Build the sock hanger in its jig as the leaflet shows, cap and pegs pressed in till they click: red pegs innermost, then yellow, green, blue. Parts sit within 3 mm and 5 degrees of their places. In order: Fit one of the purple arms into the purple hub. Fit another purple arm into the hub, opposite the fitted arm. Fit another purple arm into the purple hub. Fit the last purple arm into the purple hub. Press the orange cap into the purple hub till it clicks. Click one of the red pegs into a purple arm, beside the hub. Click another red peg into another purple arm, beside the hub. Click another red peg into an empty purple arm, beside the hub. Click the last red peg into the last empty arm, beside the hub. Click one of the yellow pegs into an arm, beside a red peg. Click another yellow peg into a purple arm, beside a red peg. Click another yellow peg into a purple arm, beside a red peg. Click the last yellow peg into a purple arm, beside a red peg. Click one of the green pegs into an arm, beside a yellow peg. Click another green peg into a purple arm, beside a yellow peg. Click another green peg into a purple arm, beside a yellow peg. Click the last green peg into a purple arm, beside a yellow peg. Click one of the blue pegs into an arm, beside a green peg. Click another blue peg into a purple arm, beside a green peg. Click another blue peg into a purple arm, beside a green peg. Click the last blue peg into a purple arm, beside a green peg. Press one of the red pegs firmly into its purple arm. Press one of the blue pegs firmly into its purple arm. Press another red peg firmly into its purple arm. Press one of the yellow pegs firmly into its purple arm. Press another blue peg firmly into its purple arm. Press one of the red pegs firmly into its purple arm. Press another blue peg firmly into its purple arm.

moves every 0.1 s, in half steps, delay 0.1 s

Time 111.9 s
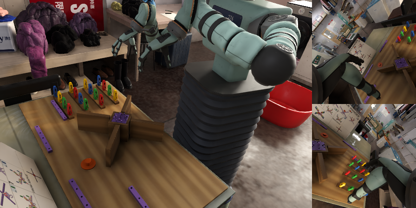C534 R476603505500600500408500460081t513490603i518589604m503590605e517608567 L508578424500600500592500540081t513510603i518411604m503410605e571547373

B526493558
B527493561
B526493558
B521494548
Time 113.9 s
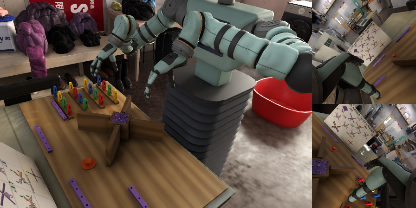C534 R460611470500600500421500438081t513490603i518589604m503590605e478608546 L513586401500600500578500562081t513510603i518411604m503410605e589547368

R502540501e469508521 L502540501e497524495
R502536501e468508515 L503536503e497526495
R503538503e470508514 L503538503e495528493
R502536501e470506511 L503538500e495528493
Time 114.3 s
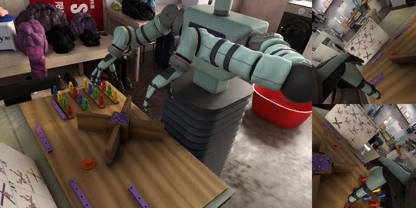C534 R460622471500600500421500438081t513490603i518589604m503590605e470610551 L512597401501600501578499562081t513510603i518411604m503410605e588553367

R502536501e468502509 L503534500e495528493
R502534501e467496511 L503534503e494526495
R502528501e464488508 L503528503e494522495
R504514501e466478505 L503514503499500502500e497512497
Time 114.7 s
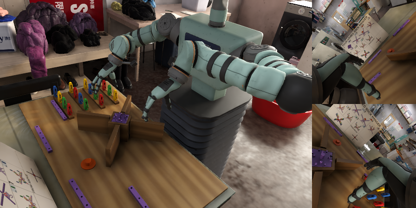C534 R460631471500600500421500438081t513490603i518589604m503590605e463611554 L513606401501600501578499562081t513510603i518411604m503410605e587559365

R504500501e479472503 L503502503e498500499
Re493482502
R503496503
hold
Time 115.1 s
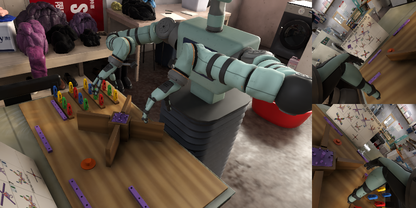C534 R460631471500600500421500438081t513490603i518589604m503590605e458606555 L513607401500600500578500562081t513510603i518411604m503410605e587559365

hold
R495482506500490500500 L485500487t500497501i500503501m500504500
R488464516500476500500 L467502471t500491501i500509501m500509500
R481462528500462500500 L450518460t500488501i500511501m500512500
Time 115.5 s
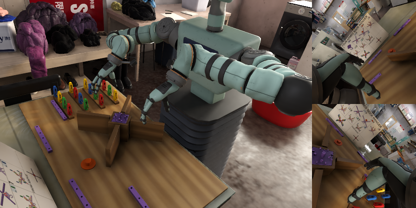C534 R459629472500600500425500434081t513490603i518589604m503590605e459605557 L510607399500600500578500562081t513509604i518413605m503413605e586560365

R474464539500450500500 L438538452t500488500i500512500m500512500
R469468542500446500500e530486563 L434550448499498502500t500489500i500510500m500512500
R469474542500444500500e529498549 L435556447t500489500i500511500m500512500
R470478540500442500500e524502537 L435560447t500487500i500511500m500512500
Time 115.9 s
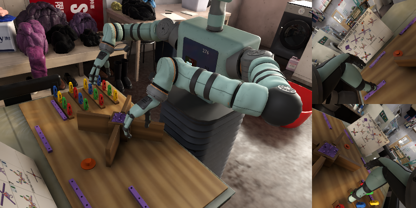C534 R453622480500600500455500411081t513490603i518589604m503590605e463599570 L496616388501600500578499563053t513494605i518428606m504428605e580568365

R470480540500442500500e516504522 L437562448t500495500i500502500m500501500
R470482540500444500500e508504509 L439564448t501482496i500510498m500505498
R472486542502444501500e502504501 L441568449499498502500t500499500i500504500m500504500
R474492539502446501500 L443568453t500495499i500506499m500504500
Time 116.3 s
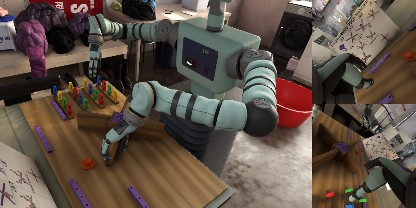C534 R446618489501600499498499400081t513490603i518589604m503590605e467599577 L482630376501600501578499563029t513479603i518439605m504436604e572579367

R477496533502454501500 L444570454t501482495i499514497m500508499
R485500524502468501500 L447574454t500498500i500502500m500501500
R493504515503480500500 L452578458t499507501i500495501
R499504507503490500500 L459578465t499513503m500497501
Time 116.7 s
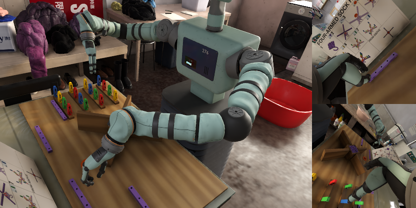C534 R441617495500600499528499404081t513490603i518589604m503590605e467599576 L469647366502600501577498563016t513472602i517446604m504441604e562590373

R502502501502496501500 L468572473499498504500
R502500501 L482554484
L494532495497500503500
L500516500
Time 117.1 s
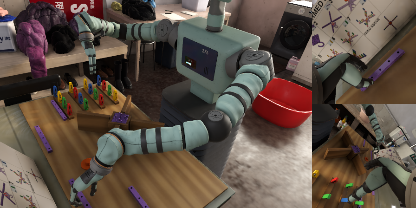C534 R440618496500600500531500405081t513490603i518589604m503590605e467599575 L462661361501600501577499564031t512483605i517439605m504439605e553599381

L503508500
hold
L503500500
hold
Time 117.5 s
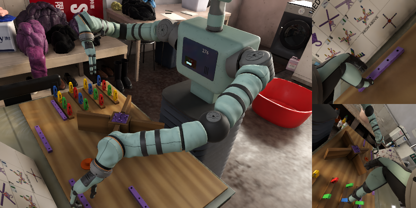C534 R440618496500600500531500405081t513490603i518589604m503590605e467599576 L462663360500600500577500564031t512483605i517439605m503439605e552600382

hold
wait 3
R506496500 L506494500
R507494498 L507494501
R506494500
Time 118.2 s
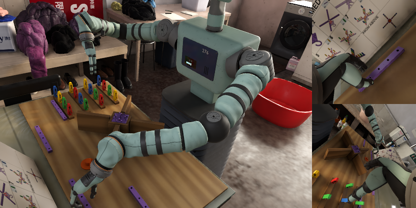C534 R441618496500600500531500405081t513490603i518589604m503590605e467599576 L462663360500600500577500564031t512483605i517439605m504439605e553600382

hold
L503496500
hold
L503500500
L504506501
L504508501
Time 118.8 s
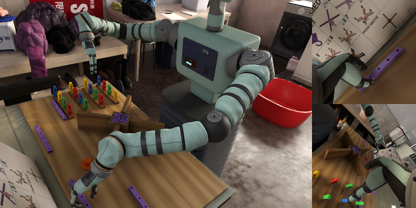C534 R441618496500600500531500405081t513490603i518589604m503590605e467599576 L462663360500600500577500564031t512483605i517439605m504439605e553600382

L503508500
L503508500
L503506500
L504504501
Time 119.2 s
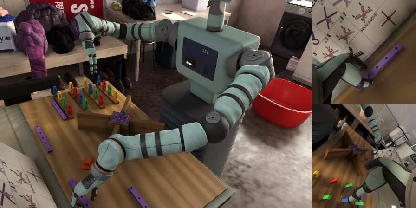C534 R441618496500600500531500405081t513490603i518589604m503590605e467599576 L462666360500600500577500564031t512483605i517439605m504439605e552602382

hold
L503500500
L503500500
L503502500
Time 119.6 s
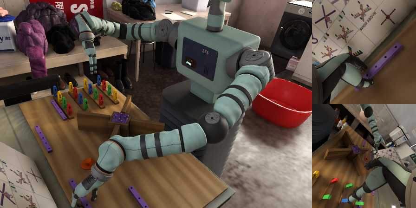C534 R441618496500600500531500405081t513490603i518589604m503590605e467599576 L462667360500600500577500564031t512483605i517439605m503439605e552602383

hold
L504500501
L504502501
L503502500
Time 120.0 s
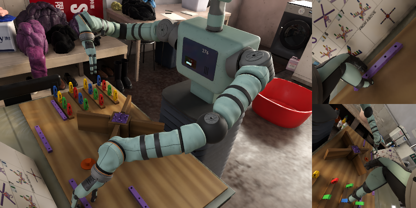C534 R441618496500600500531500405081t513490603i518589604m503590605e467599576 L462668360500600500577500564031t512483605i517439605m503439605e552603383

L503502500
L504500501
L504500501
L504502501
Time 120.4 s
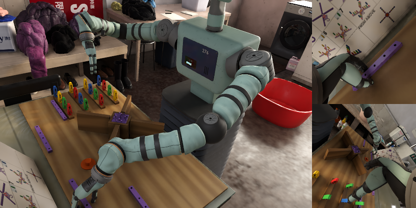C534 R441618496500600500531500405081t513490603i518589604m503590605e467599576 L462669360500600500577500564031t512483605i517439605m503439605e552603384

L504502501
L503504500
L503506500
L503498500t501500500
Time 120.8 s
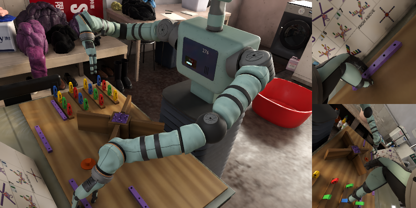C534 R441618496500600500531500405081t513490603i518589604m503590605e467599576 L463669360500600500577500564031t512483605i517439605m504439605e552603384

Lm500499500
hold
hold
Li501499500
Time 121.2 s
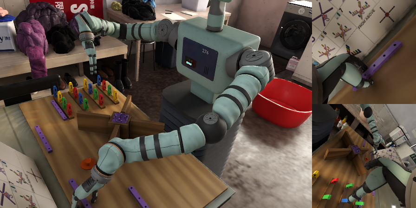C534 R441618496500600500531500405081t513490603i518589604m503590605e467599576 L462669360500600500577500564031t512483605i517439605m503439605e552603384

hold
Lt501495500i500504500m500505500
L504496501t500495500
L504494501t500494500i500504500m500505500
Lt500495500i500504500m500505500
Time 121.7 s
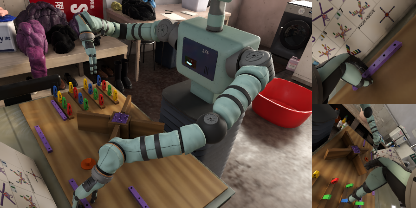C534 R441618496500600500531500405081t513490603i518589604m503590605e467599576 L463669360500600500577500564024t513479605i518442605m504443605e552603384

Lt500496500i500504500m500505500
Lt500496500i500504500m500505500
Lt500495500i500504500m500505500
Lt500495500i500504500m500503500
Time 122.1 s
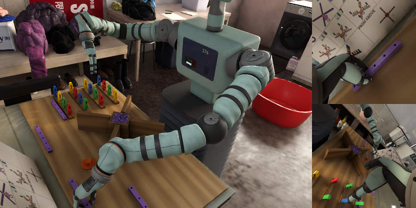C534 R441618496500600500531500405081t513490603i518589604m503590605e467599576 L463669360500600500577500564015t513475605i518447605m504448605e552603383

Lt500500499i500505500m500500499
Lt500496499i500502500m500502499
Lt501491497i500503498m500504498
Lt501486496i499505497m500505498
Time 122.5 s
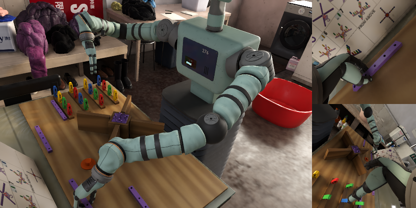C534 R441618496500600500531500405081t513490603i518589604m503590605e467599576 L463669360500600500577500564013t513475605i518449606m503449605e552603383

hold
Lt501488497
Lt501489497
Li500507499
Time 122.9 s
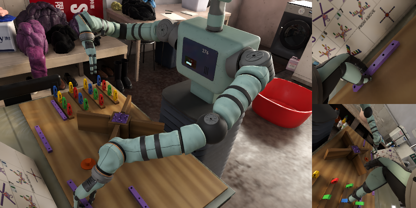C534 R441618496500600500531500405081t513490603i518589604m503590605e467599576 L463669360500600500577500564011t513473605i517448605m503449605e552603383

L503494500
L503486500
L505470507
L506450521502504501500
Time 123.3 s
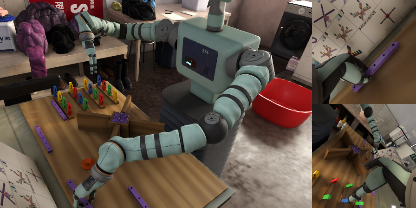C534 R441618496500600500531500405081t513490603i518589604m503590605e467599576 L463667361500600500577500564011t513473605i517448606m503449605e552603383

L510438540502510501500
L516436564502516501500
L517438581503520500500
L517444591503522500500t499489497i500507497m500504499
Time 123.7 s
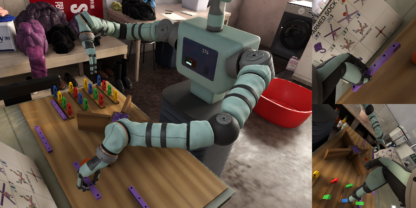C534 R441618496500600500531500405081t513490603i518589604m503590605e467599576 L465655372499600500583501556011t513473605i518448606m503449605e558598377

L518452595504522501500e506478490
L520456596504522501500
L520460599503524500500
L519464601504524498500
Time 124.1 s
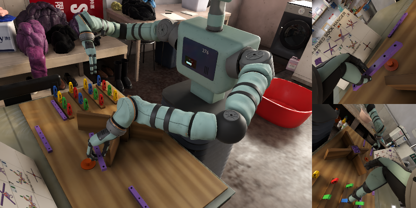C534 R441618496500600500531500405081t513490603i518589604m503590605e467599576 L468644393498600502591501542012t512473605i518449605m503449606e560593374

L519466601504524498500
L520468602504524501500
L519472604504526501500
L520476602503526500500
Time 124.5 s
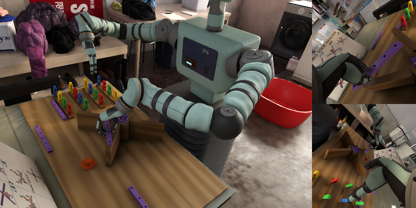C534 R441618496500600500531500405081t513490603i518589604m503590605e467599576 L472638415498600504597501524012t512473605i518449605m503449606e558591375

L520478605504524498500
L519482604504524498500
L519486604503526500500t502489496
L520490602504526501500
